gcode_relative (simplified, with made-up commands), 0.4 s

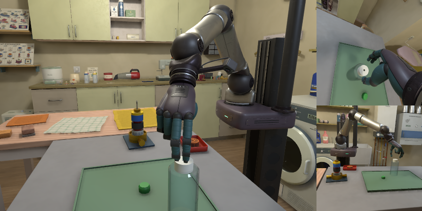R 456 545 1003, 0 0 -100, 36 93 0, 57, tips 15 11 124, 24 83 125, 6 83 125, -10 40 66, -21 39 59. Base. Camera 549 941 1187, -9 -97 -22, -100 10 0

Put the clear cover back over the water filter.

G91 G1 X-0.3 Y0.1 Z-10.8 A0.0 B0.0 C0.0 S57.2
